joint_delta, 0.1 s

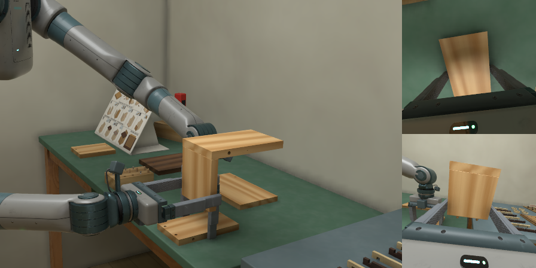R joints -7 19 18 97 106 -44 -84, 602 -362 209, 88 48 1, 48 -88 0, 119. L joints 57 -11 -86 42 60 -73 85, 619 -125 15, -1 0 -100, 49 -87 0, 128. Torso joints 880. Base. Camera 525 -1381 599, 7 97 -25, 100 -7 3

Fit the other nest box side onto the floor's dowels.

R501497502499505498494490 L504506501516500492507500 B500500500
